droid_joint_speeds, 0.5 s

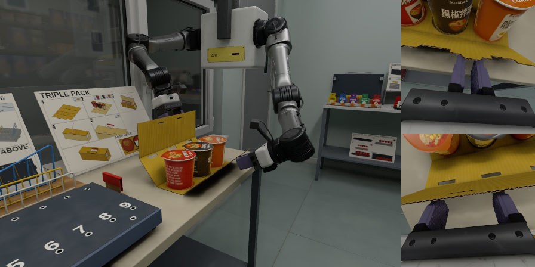R joints 82 11 -111 75 -78 46 -34, 558 46 147, -1 40 -92, 100 2 0, 72. L joints 32 18 10 44 68 -102 72, 553 315 51, 2 -88 -47, -100 -2 0, 13. Torso joints 485. Base. Camera 1228 600 321, -81 -53 -24, -55 84 0

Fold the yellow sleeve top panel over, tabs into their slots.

[-0.20, -0.36, 0.16, -0.42, 0.06, -0.09, -0.13, 0.23, -0.07, -0.07, 0.04, 0.23, 0.05, -0.05, 0.17, 0.86, 0.000, 0.000, 0.000, 0.000]
